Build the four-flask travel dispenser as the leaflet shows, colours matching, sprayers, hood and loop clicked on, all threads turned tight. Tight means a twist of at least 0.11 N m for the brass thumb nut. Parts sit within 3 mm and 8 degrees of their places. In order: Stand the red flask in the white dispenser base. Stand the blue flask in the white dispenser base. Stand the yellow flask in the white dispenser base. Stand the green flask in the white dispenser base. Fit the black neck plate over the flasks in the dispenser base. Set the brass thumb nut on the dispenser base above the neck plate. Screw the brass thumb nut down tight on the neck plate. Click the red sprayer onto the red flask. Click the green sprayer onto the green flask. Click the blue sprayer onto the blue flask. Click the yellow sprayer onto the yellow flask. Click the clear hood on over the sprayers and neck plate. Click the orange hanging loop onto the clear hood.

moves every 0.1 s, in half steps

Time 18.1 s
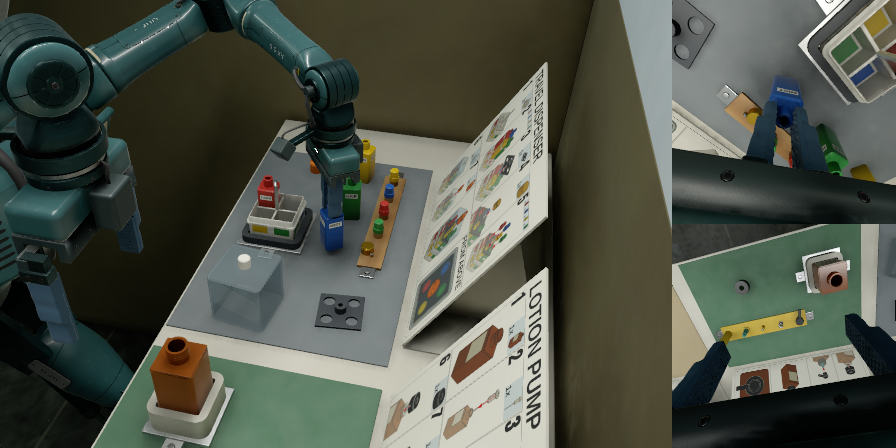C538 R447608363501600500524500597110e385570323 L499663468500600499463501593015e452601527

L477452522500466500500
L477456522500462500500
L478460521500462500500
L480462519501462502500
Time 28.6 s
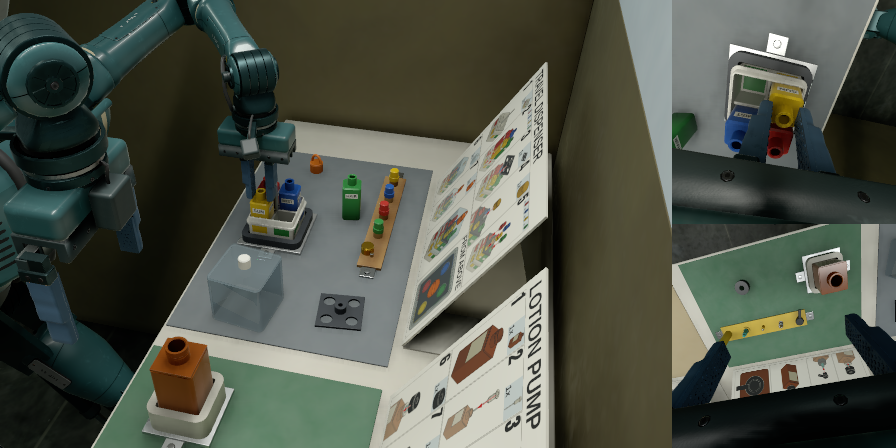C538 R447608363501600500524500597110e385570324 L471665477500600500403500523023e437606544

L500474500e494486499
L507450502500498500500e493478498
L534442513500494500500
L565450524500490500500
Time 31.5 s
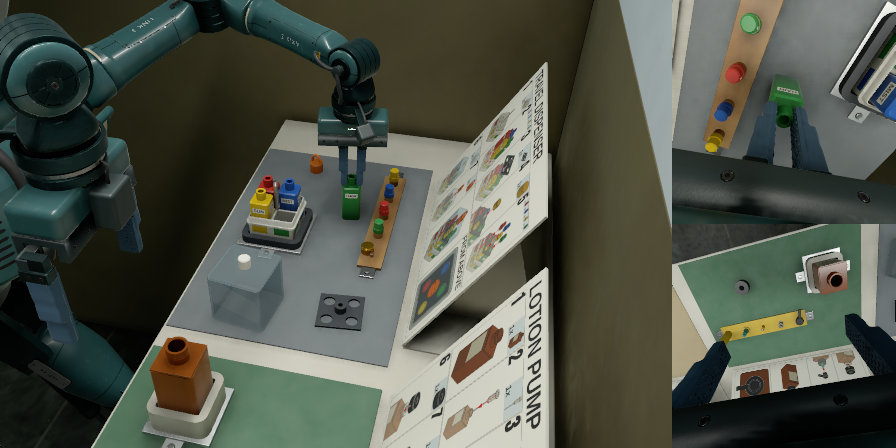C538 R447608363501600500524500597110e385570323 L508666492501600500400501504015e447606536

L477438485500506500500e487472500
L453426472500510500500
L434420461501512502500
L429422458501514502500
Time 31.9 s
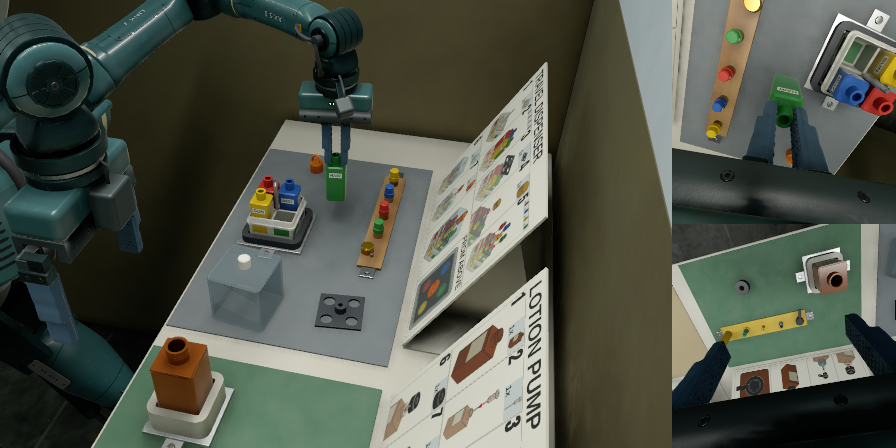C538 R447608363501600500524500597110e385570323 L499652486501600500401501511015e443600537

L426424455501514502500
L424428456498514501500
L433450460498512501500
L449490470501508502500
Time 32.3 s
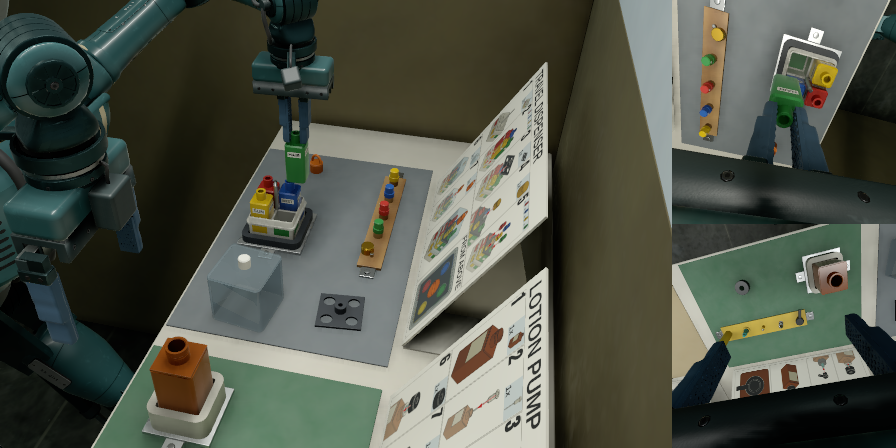C538 R446608363501600500524500597110e385570324 L484637477501600499402501520015e440595537

L469514482501506502500e497494500
L488512492
hold
L500500500
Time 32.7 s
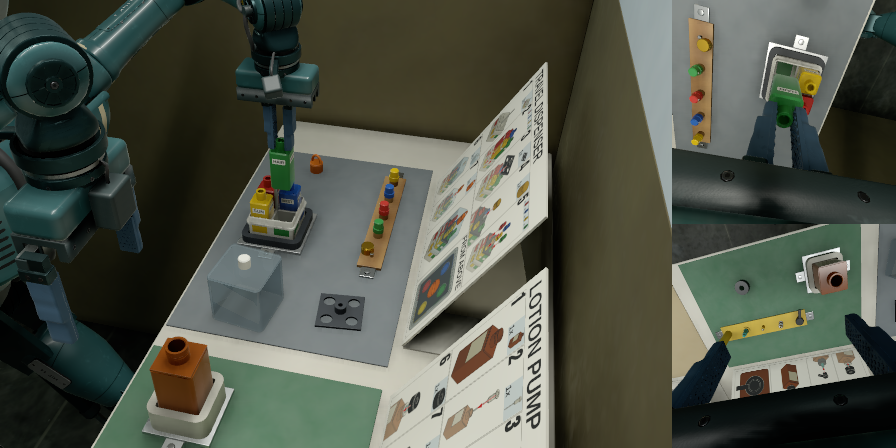C538 R447608363501600500524500597110e385570323 L480639475500600500403500523015e439594537

hold
L500514500
L500538500500498500500
L500554500
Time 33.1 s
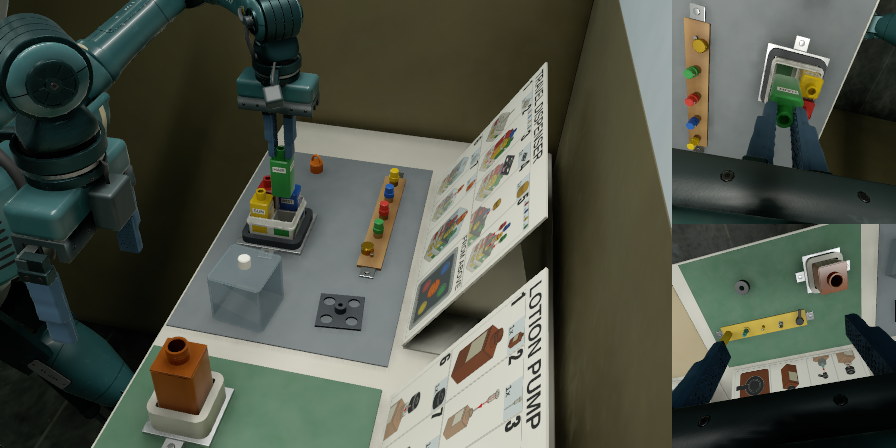C538 R447608363501600500524500597110e385570323 L480645475500600500402500522015e440596538

L499550498
L499540498497500500500
L498534501
L501530502
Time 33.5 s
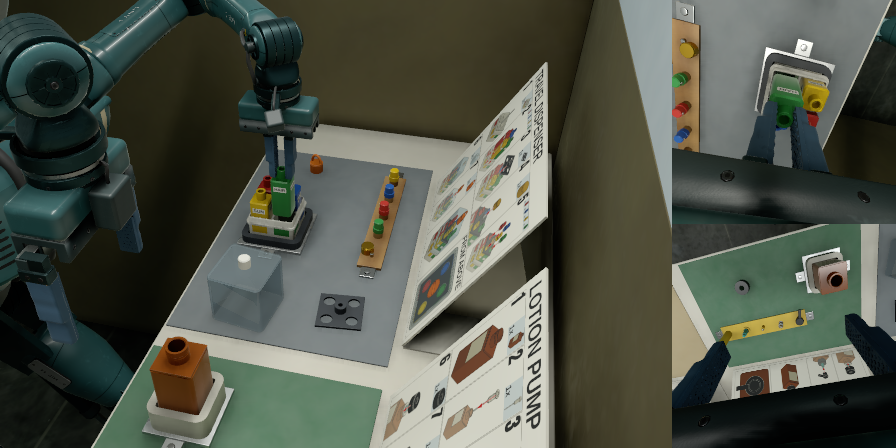C538 R447608363501600500524500597110e385570323 L480653475500600499402501522015e440600539

L500530500
L500530500
L500532500e502502499
L500534500
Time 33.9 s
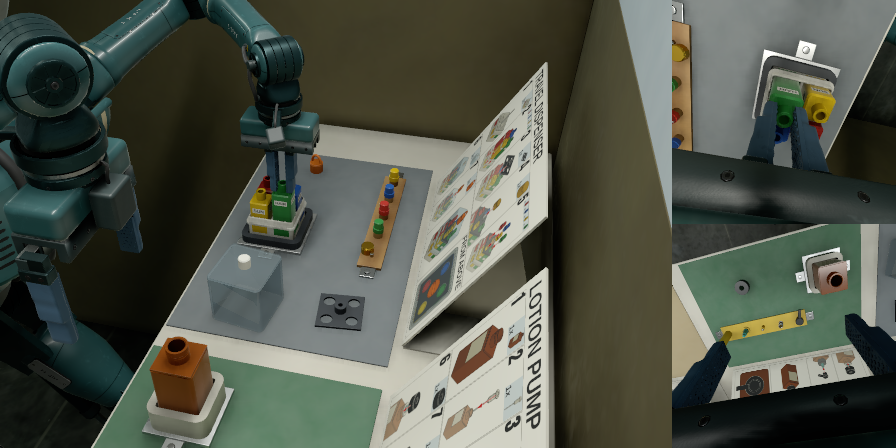C538 R447608363501600500524500597110e385570323 L480660475500600499402500522015e441602540

L500536500
L500528500
L500514500
hold
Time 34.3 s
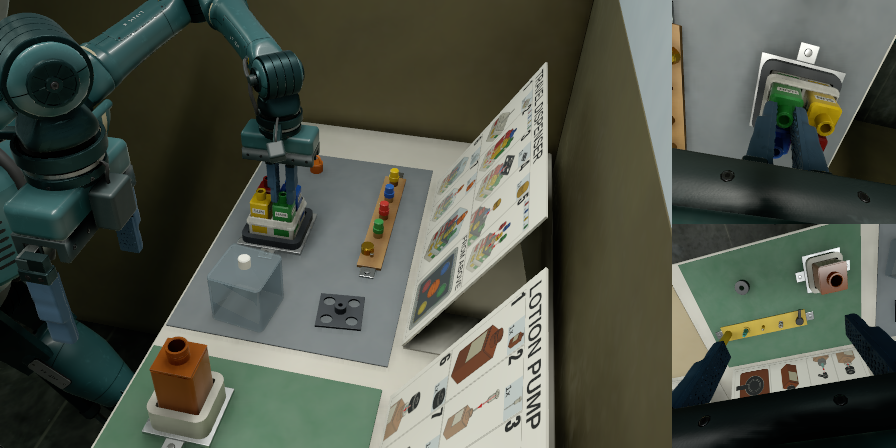C538 R447608363501600500524500597110e385570323 L480665475500600499402501522015e442603540

hold
L500500500500500500510
L500500500500500500508
hold
hold
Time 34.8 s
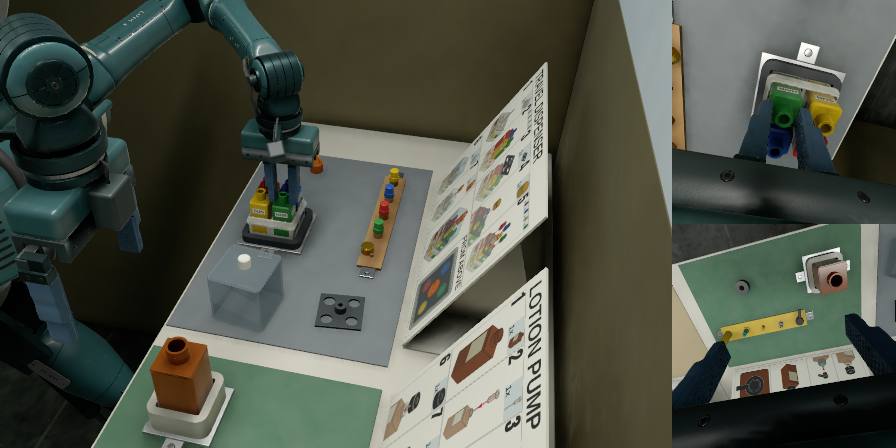C538 R447608363501600500524500597110e385570323 L480665475500600499402500522023e442603540

L500486500500500500507
L502462499
L510454481500498500500
L526470450500496500500
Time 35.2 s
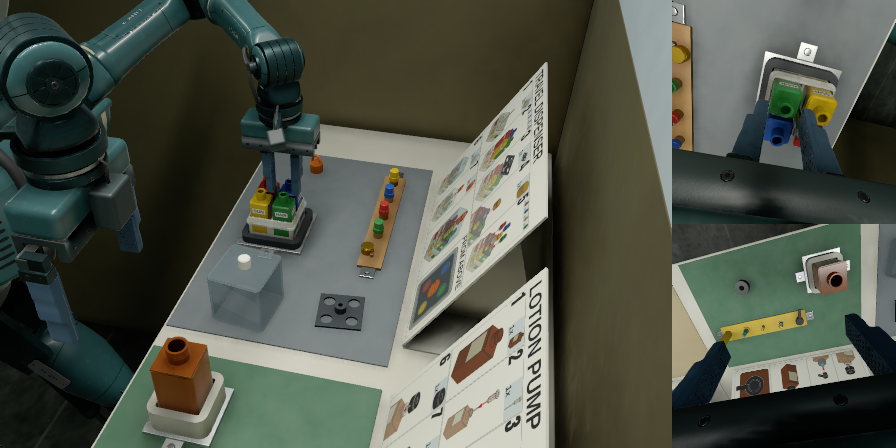C538 R446608363501600500524500597110e385570323 L481658473500600499402501521030e442601538

L541500424501496502500
L545528413501494502500e560478413
L546546412500494500500
L548552411499492498500
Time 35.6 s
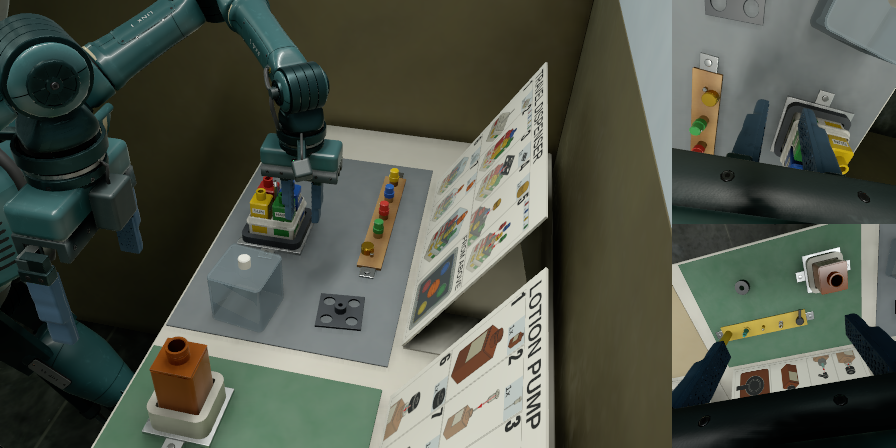C538 R447608363501600500524500597110e385570324 L490662456499600500402500517030e454596521

L549552409499492498500
L548552411499494498500
L543548420499496498500
L534538435
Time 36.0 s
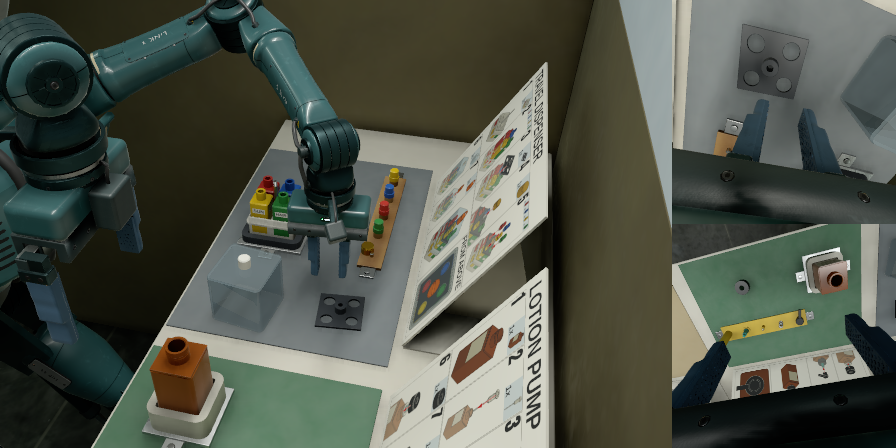C538 R447608363501600500524500597110e385570324 L500673438500600500401500513030e464601502

L522524458499498498500
L510510481
hold
hold
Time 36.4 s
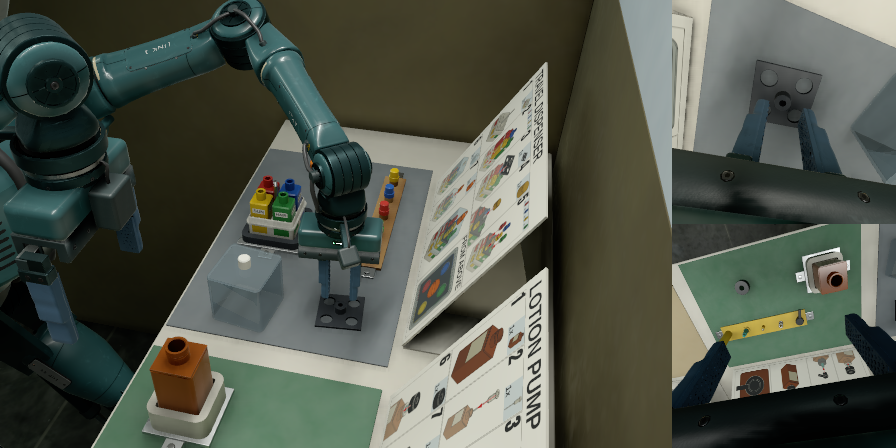C538 R447608363501600500524500597110e385570324 L503676432500600499401500512030e466603496

hold
L503518500
L504536499e505510491
L502538499503500500500
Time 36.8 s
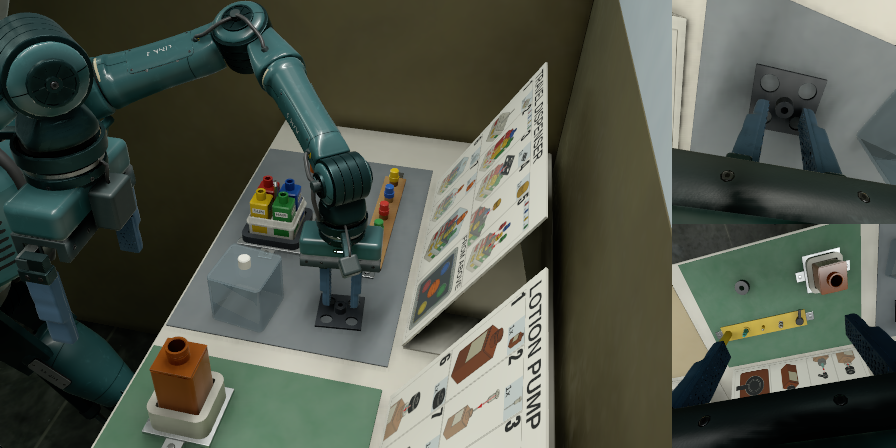C538 R447608363501600500524500597110e385570323 L503681432500600499401500512030e467605495

L500526500
L500514500
hold
hold
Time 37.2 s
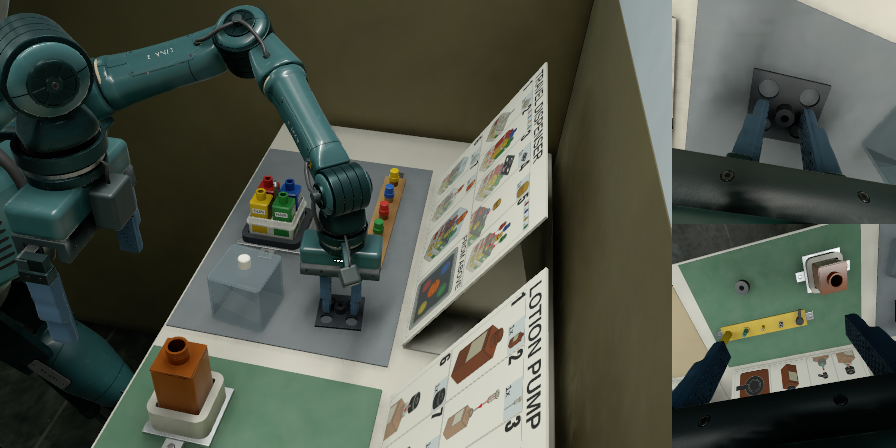C538 R447608363501600500524500597110e385570323 L503683432500600500401500512030e467606494

L500500500500500500479
hold
hold
hold
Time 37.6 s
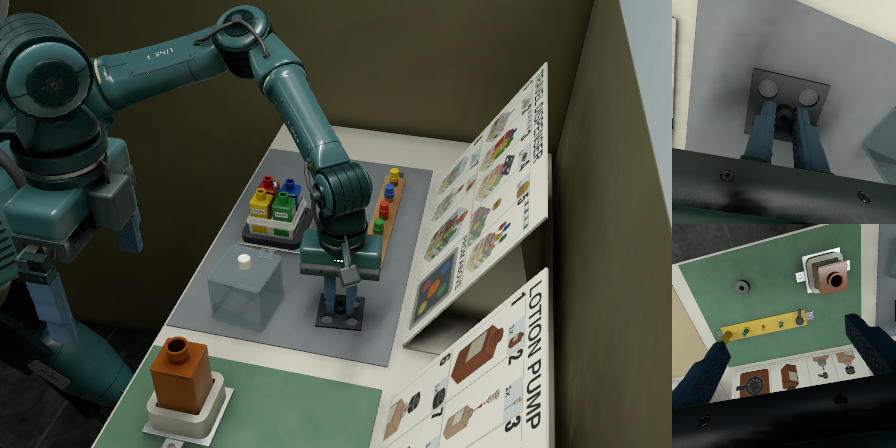C538 R447608363501600500524500597110e385570323 L503683432500600500401500512017e467606494

L500496500
L498476504
L495452509
L484436531500502500500
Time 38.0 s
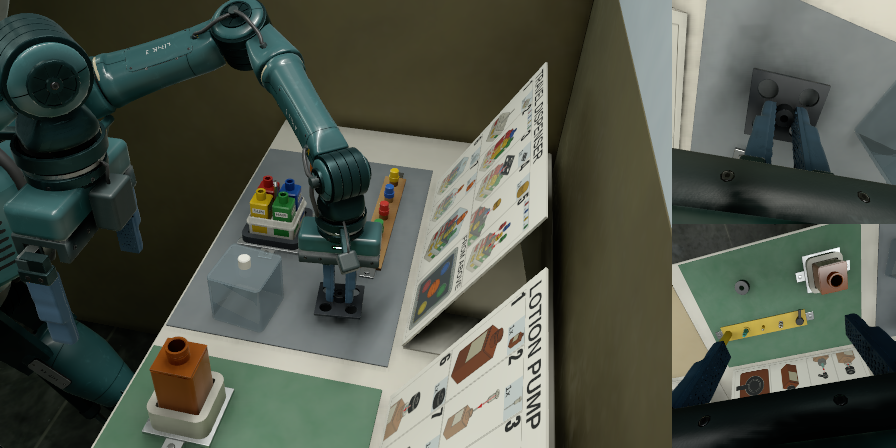C538 R447608363501600500524500597110e385570323 L502677433500600500401500512017e466603496

L470432554500504500500
L458438574498506501500
L454446585498506501500
L454452588501506502500
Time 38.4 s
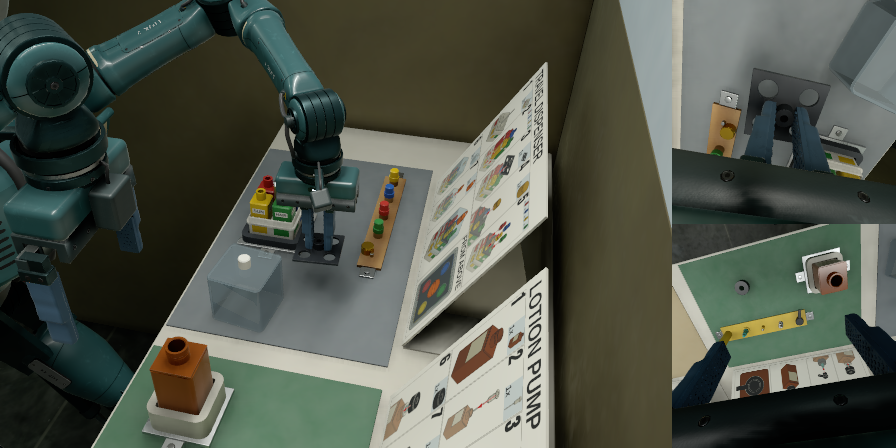C538 R447608363501600500524500597110e385570323 L494664449501600499401501516017e459597513

L451454588501506502500e447486586
L451454588501506502500
L451456588501506502500
L452462589501506502500
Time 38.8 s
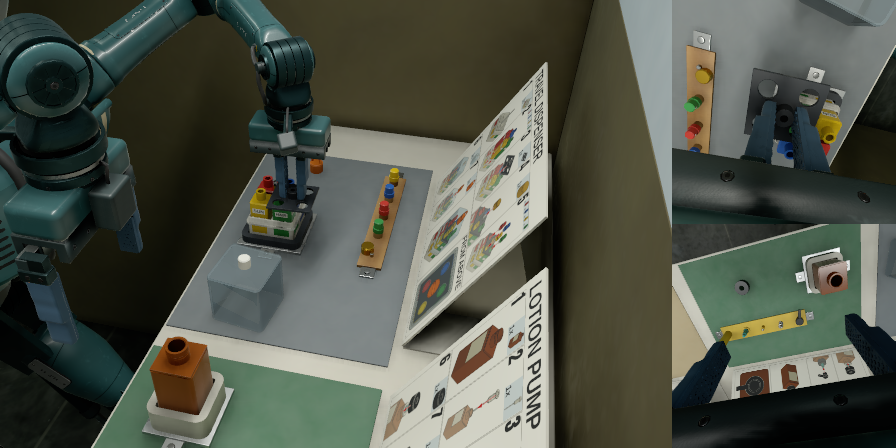C538 R447608363501600500524500597110e385570323 L483654468501600499402501521017e447596531

L454472588501506502500
L466500565
L476524540
L490524519
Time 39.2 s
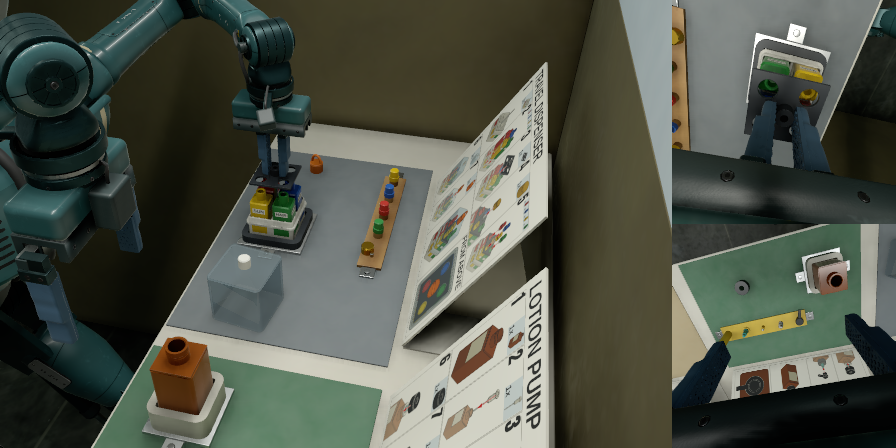C538 R447608363501600500524500597110e385570323 L477655480500600499403500523017e437603544

hold
hold
hold
L500504500500502500500
L500508500
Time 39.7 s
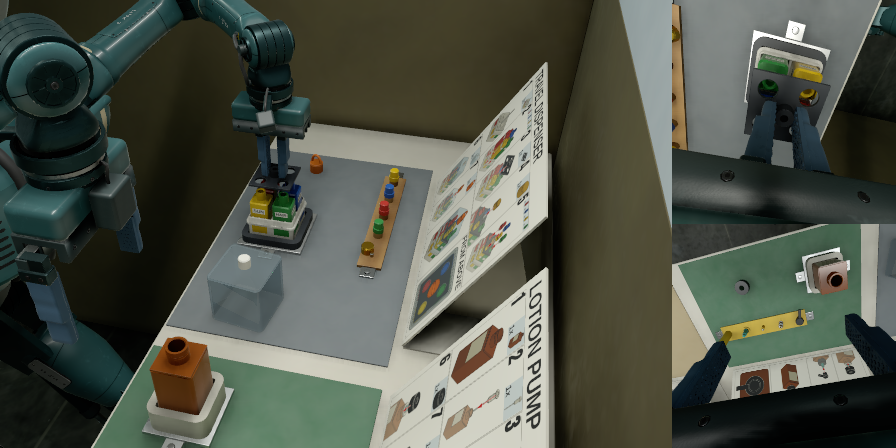C538 R447608363501600500524500597110e385570323 L477656480500600500403500523017e437604544

L500510500
L500512500
L500512500
L498512501
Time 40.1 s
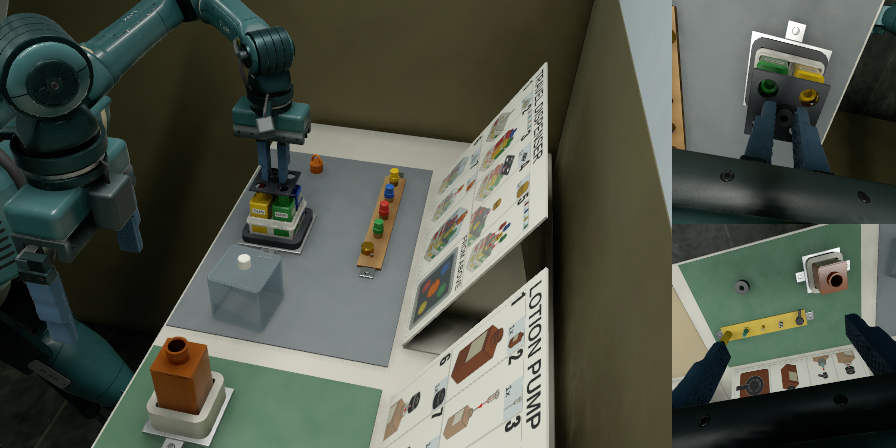C538 R447608363501600500524500597110e385570323 L477658480500600500403500524017e437605544

L498512501
L500512500
L500512500e499496498
L500512500
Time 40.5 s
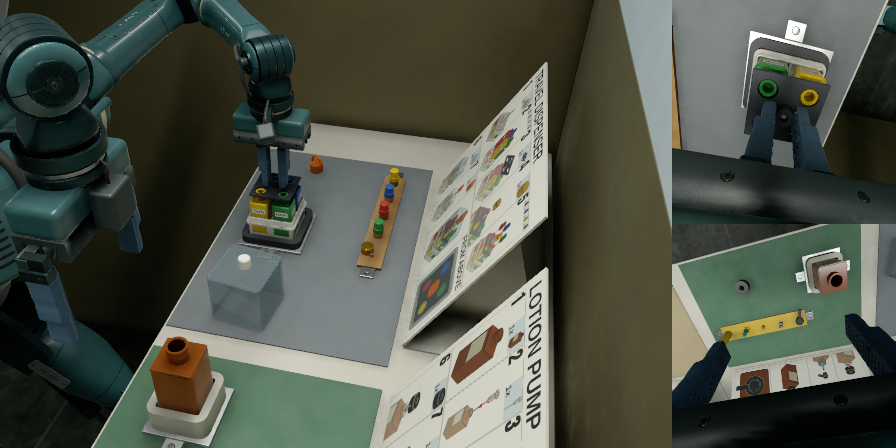C538 R447608363501600500524500597110e385570323 L477661481500600500403500523017e437605544

L500510500
L500510500
L500510500
L500508500
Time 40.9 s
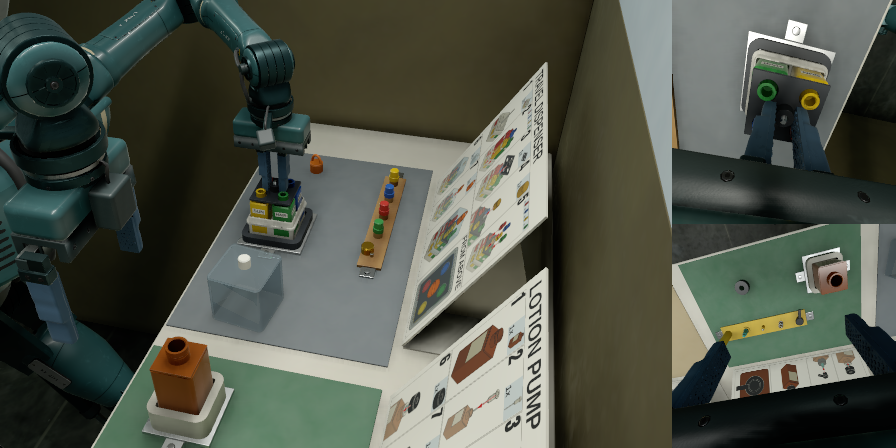C538 R447608363501600500524500597110e385570323 L477663481500600500403500524017e437606545

L500506500
hold
hold
L500502500500500500510
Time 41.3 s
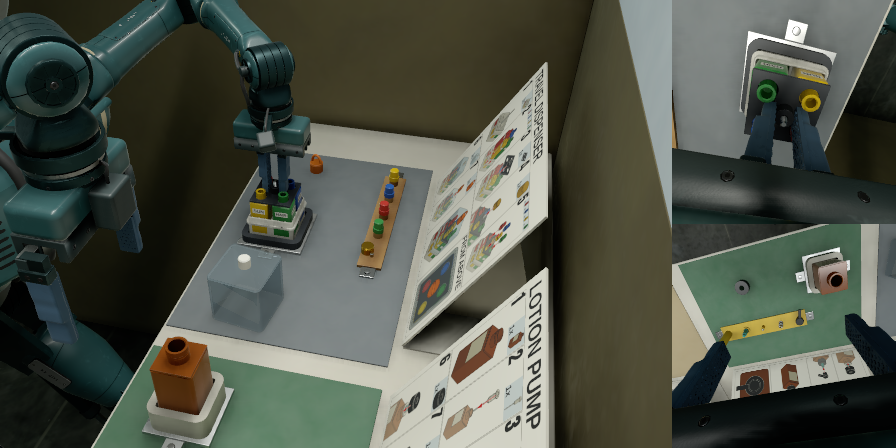C538 R447608363501600500524500597110e385570323 L477664481500600500403500523017e437606544

L500502500500500500508
hold
hold
L500490500500500500508
